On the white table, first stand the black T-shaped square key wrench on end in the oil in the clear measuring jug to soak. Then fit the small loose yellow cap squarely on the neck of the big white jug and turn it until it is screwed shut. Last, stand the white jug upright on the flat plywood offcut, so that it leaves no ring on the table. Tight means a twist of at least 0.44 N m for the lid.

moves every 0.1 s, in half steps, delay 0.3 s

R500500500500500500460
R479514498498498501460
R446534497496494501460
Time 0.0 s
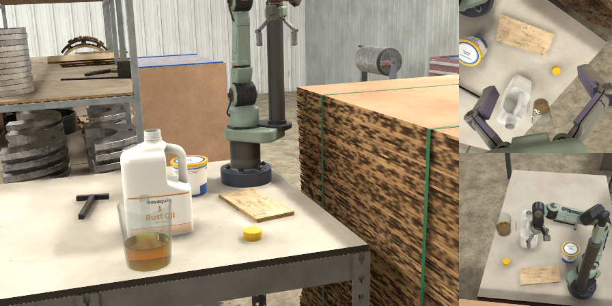C513 R530518638500600500585500448092e509486700

R415554494494490502460
R399564493491488501474
R392568493492488503500
R383572495492486503500
R374576496492486503500e518502512
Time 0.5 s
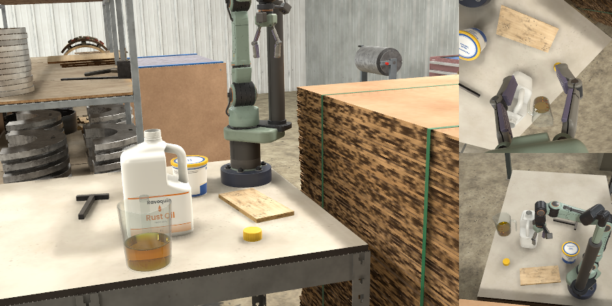C513 R519525637499600497588499452046e508486704

R370578499490486503500
R367578503490486503500
R365578507491486504500
R363578511491486504500
R363576514491486504500
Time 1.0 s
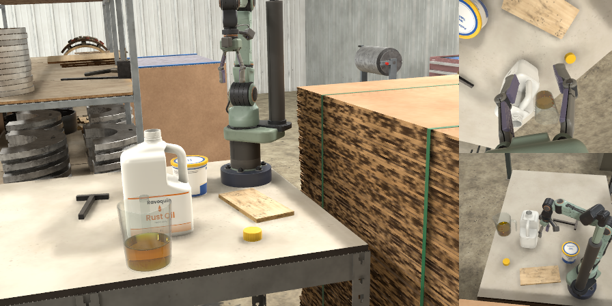C513 R494541636499600490592497461046e512486706

R364576516491486504500
R365576520491488504500
R364576523491488504500
R366578526491488504500
R366578526491486504500
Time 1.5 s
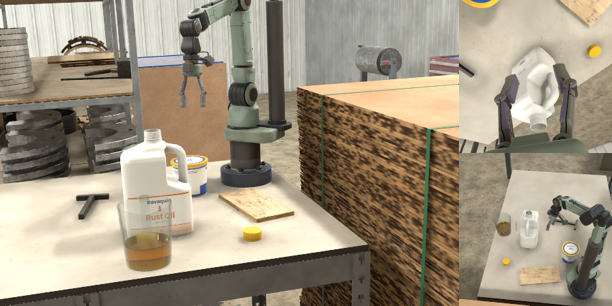C513 R466557639499599484596496471046e505486699

R366578529491486504500
R366578532491486504500
R368580535491486504500
R369580537491486504500e387554475
R373582539491486504500
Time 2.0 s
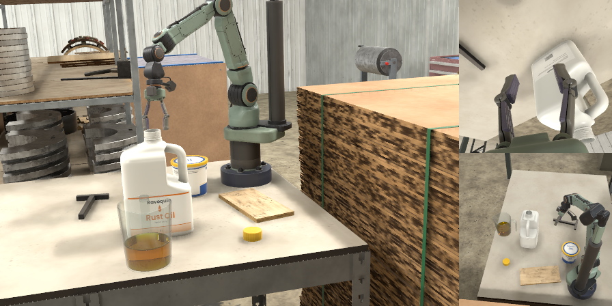C513 R439573644499597477598496481046e488490688

R374584540491486504500
R375586542491486504500
R376588544491484504500
R381590543491484504500
R388588543491484504500
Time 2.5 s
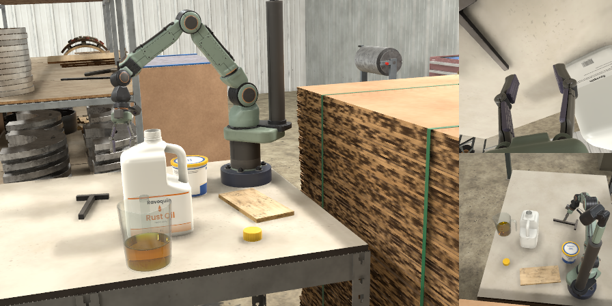C513 R413590652500595470600497492046e464503684

R403578537491486504500
R423562530492490503500
R454538518
hold
hold
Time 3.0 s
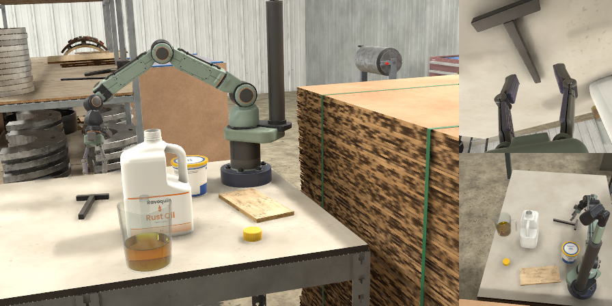C513 R391607660502593463600499503046e444525690

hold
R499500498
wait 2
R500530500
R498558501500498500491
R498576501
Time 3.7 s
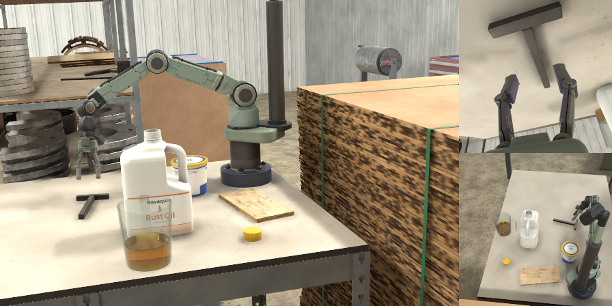C513 R388609661501593463600500503046e442529692

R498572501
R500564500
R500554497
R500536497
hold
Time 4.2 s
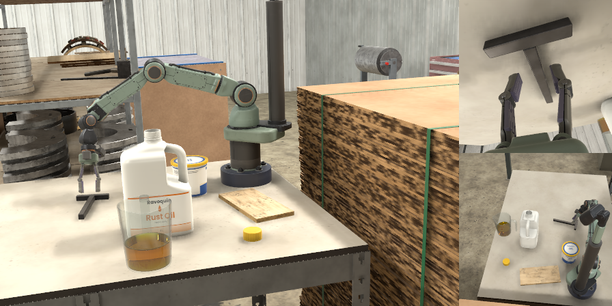C513 R388622661502593462600500504037e439537691

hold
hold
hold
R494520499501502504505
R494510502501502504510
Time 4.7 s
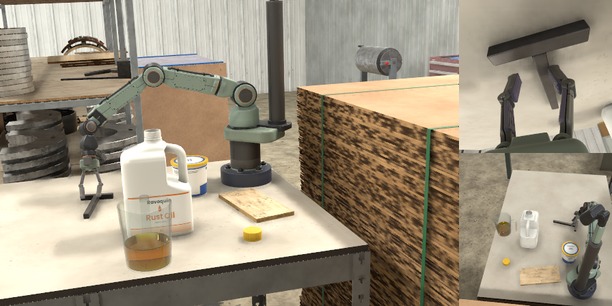C513 R389623661504593462600498505039e439539691

R496490501501502504506
R500478503
R508476501
R517490503
R518508504
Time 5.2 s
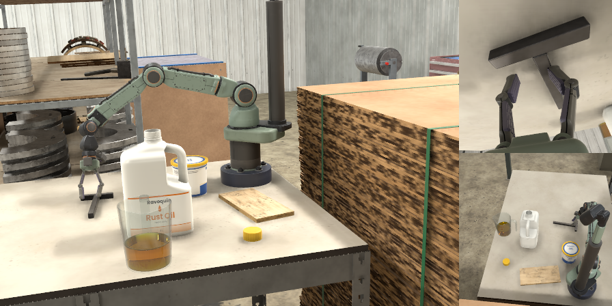C513 R388623661502593463600499504046e439538691

R515522504500500500490
R508530501
R503526500
hold
R500506500
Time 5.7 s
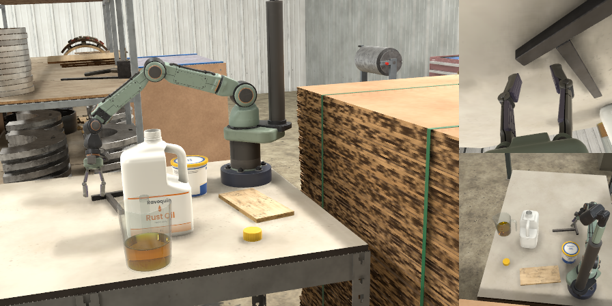C513 R391624662501593463600500504037e440535690

hold
hold
hold
R500476500
R503456500500496500509
R517446503501480502500
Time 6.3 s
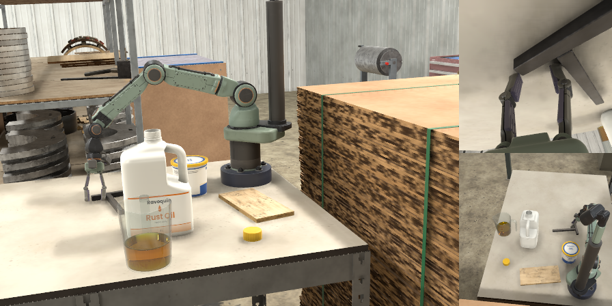C513 R391626662501593463600500504037e440537689

R535456507503464500500
R549476510506448501494
R553496512506444501500
R543518509504454499500
R528534505503470500500
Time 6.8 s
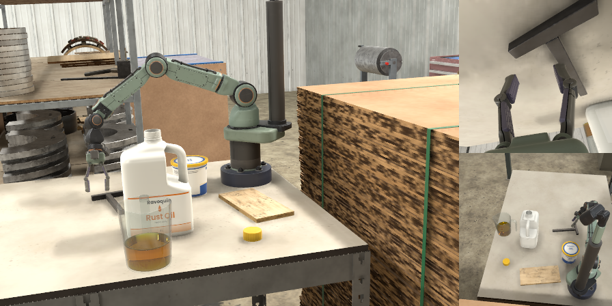C513 R396618663507593465598501520046e442530689

R516544501
R506544498
R502532499
hold
hold
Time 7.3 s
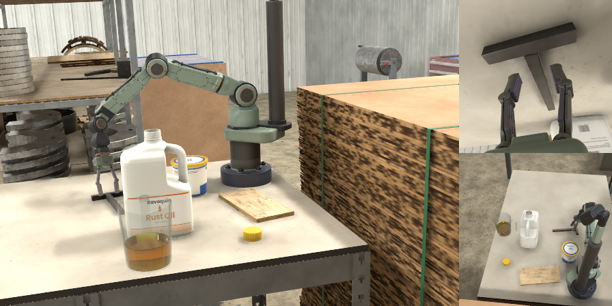C513 R402624664514594469591500541038e442533685

hold
hold
R500500500500500500462
hold
hold
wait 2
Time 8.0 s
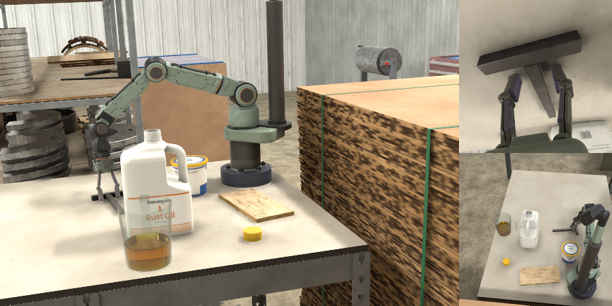C513 R402626664514594469591500541037e442534685

hold
R500484500
R500454500
R504416495500496503500
R512384486500492507500
R523362474502486513500
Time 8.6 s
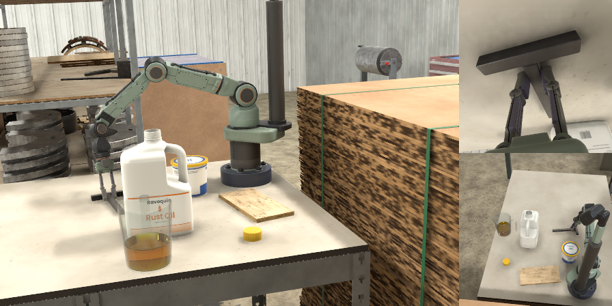C513 R402625664514594469591500541016e442533685

R533352464503480518500
R539348458503476522500
R544348454503476522500
R544348452505474524500
R543348450505474524500
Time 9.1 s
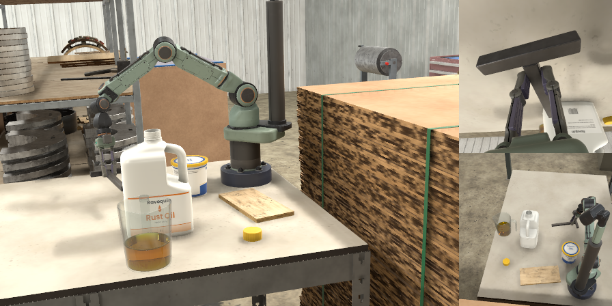C513 R406601660508596472587507548016e455513682

R542350448504472527500
R542350445504472527500
R542354441504470529500
R541356434505468531500
R539360428505464535500
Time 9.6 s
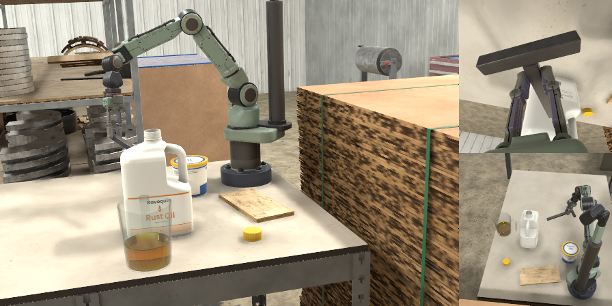C513 R414570649496597476574519564016e476496681

R541364419507462537500
R541372409507458541500
R540382398507454544500
R541394385508450549500
R542408372509446550500
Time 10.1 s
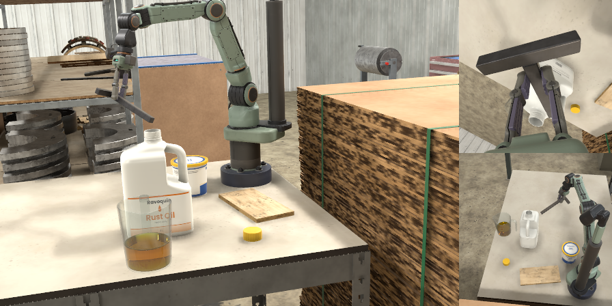C513 R423540635478595477549531581016e491491682

R542428362508446553500
R541452353508444553500
R539480347508446553500
R536506347509446550500
R533532349509450547500
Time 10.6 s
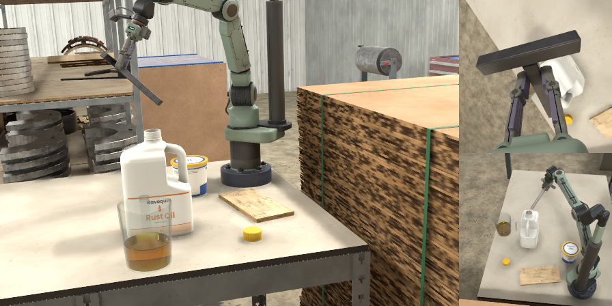C513 R431521610455585471504534594016e499493671

R532554355508456543500
R531574360506460540500
R528586367505462535500
R526592371504464534500
R526596374506466533500
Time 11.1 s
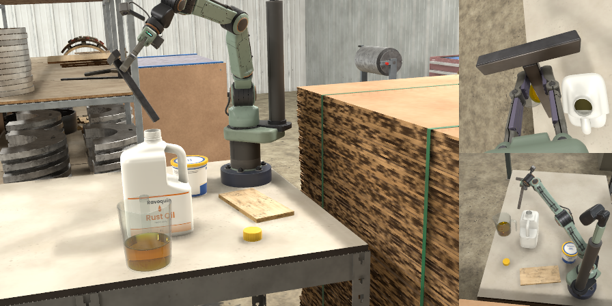C513 R438525578441569458460521589016e504504654

R523592383505470528500
R519586398505474524500
R514564426503480518500
R505538459
hold
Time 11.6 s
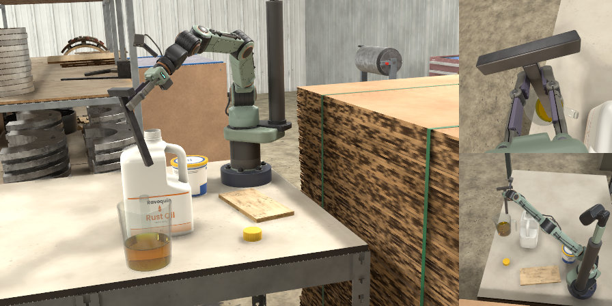C513 R444544552438556445436505577016e504523639

hold
R497500500
hold
hold
R497528500
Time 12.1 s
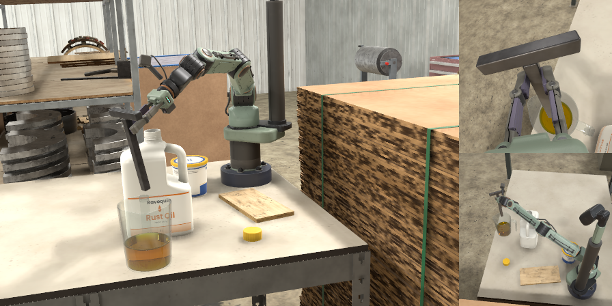C513 R445551544439553441431500572016e502528636

R495560496498500501500
R494594495498500504500
R491608494
R493618493
R490618493498500501500
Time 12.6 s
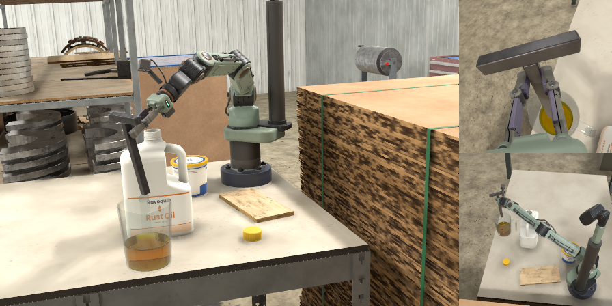C513 R445557544439553441431500572016e504531635

R493610493497500502500
R494596495
R495576496
R497558495
R496544498
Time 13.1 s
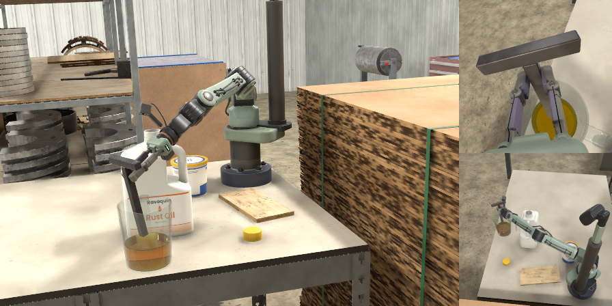C513 R443581542438550440431500572016e505543631

R498536497
R499522498
hold
hold
hold
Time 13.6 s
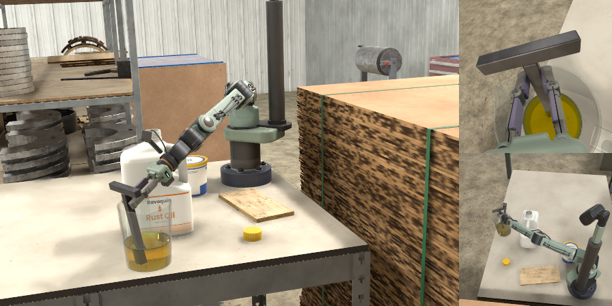C513 R442592541437550440431500572016e503550630

R500502500500500500511
hold
hold
hold
R509490509
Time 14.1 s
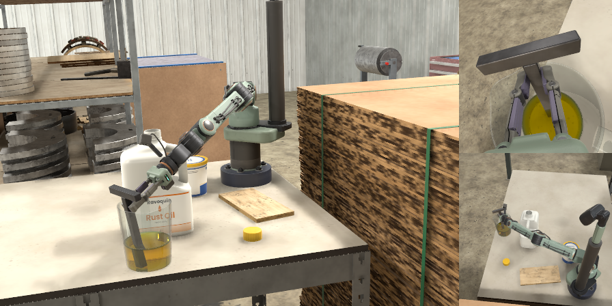C513 R442593541437550440431500572021e503551630

R523470523
R545452539503498498540
R564444552509496496540e575398526
R588454562522490487540
R614476567540482474540
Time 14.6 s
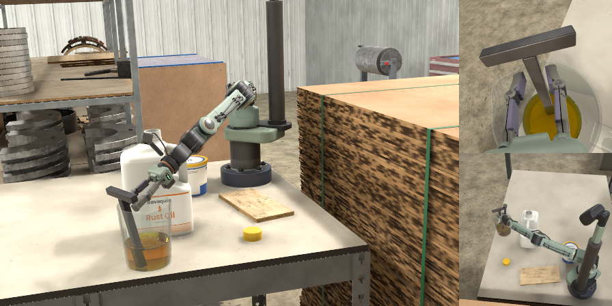C513 R444590543437550440431500572027e509545631

R633502570555476463529
R643522570561472459500
R644536572564470459500
R643546570564470459500
R639556568563470460500
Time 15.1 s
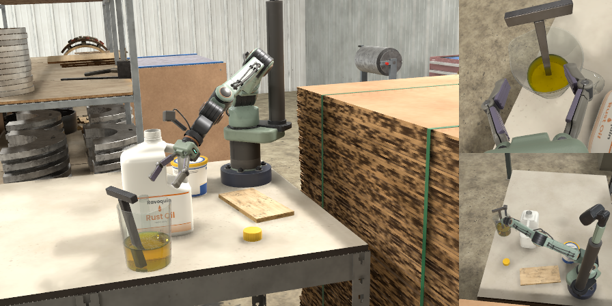C513 R465584556452571448424496564070e519524639

R635564566561472462500
R624574564557474462500
R613580559552476466500
R587582546542480473500
R554580528
